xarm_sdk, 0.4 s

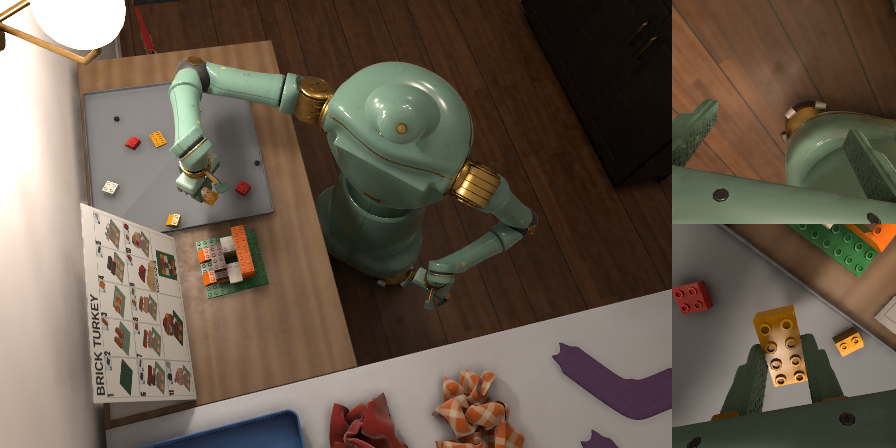R 510 -355 908, 0 0 -100, 100 3 0, 30. L 285 292 495, 1 0 -100, -1 -100 0, 110. Base. Camera 962 141 2122, -41 -12 -90, -48 87 11
right.set_servo_cartesian([509.5, -355.2, 907.7, -179.8, 0.0, 91.4])
right.set_gripper_position(235)
left.set_servo_cartesian([285.3, 292.1, 494.8, -179.8, -0.5, -0.6])
left.set_gripper_position(850)
base.move(0.0, 0.0, 0.0)

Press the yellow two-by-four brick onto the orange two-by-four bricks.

right.set_servo_cartesian([570.0, -287.0, 924.1, -179.8, 0.1, 68.8])
right.set_gripper_position(0)
left.set_servo_cartesian([285.5, 292.2, 494.6, -179.9, -0.4, -0.6])
base.move(-0.1, 0.0, 0.0)
